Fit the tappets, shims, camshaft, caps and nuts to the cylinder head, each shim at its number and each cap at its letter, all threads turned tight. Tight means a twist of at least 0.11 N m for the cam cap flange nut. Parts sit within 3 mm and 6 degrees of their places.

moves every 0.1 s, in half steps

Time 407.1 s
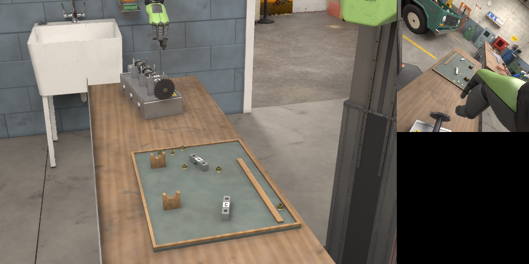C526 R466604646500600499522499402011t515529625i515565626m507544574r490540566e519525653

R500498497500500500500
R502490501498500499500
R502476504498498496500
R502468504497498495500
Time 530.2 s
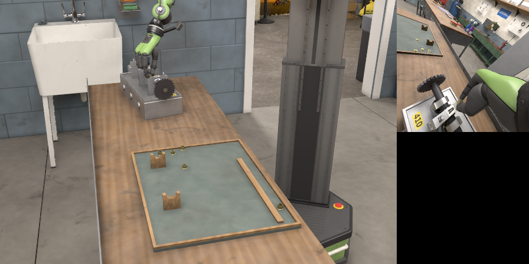C526 R451635664501600500439501421004t516534624i516561626m507544569r489542562e485528722

Rt499496500i501503499
Rt493499500i506501500
Rt489503500i510498500
Rt488506500i510495500
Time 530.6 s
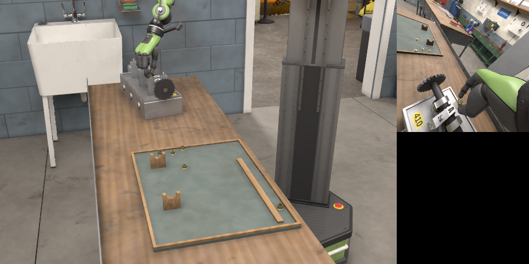C526 R451635664501600500439501421005t508533625i523562626m507544569r489542562e485528722

Rt494507499i506494499
Rt501508499i500492499
Rt507509499i496491498
Rt507508499i495491498
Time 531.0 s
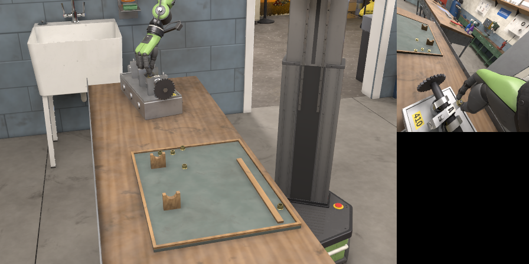C526 R451635664501600500439501421000t506539624i525554625m507544569r489542562e485528722

Rt507505500i496496499
Rt507505499
Rt508505498i497496498
Rt509505498i497496498
